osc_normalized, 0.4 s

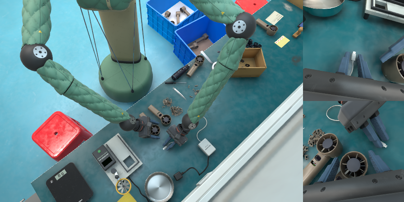R 741 356 37, -6 73 -68, 99 12 4, 75. L 822 416 16, 53 -52 -67, -71 -71 0, 21. Camera 1084 362 1221, -40 -4 -91, -8 100 -1

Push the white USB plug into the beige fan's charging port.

[-0.002, 0.002, -0.001, 0.000, 0.000, 0.000, 0.36, 0.000, 0.000, 0.000, 0.000, 0.000, 0.000, 1.00]
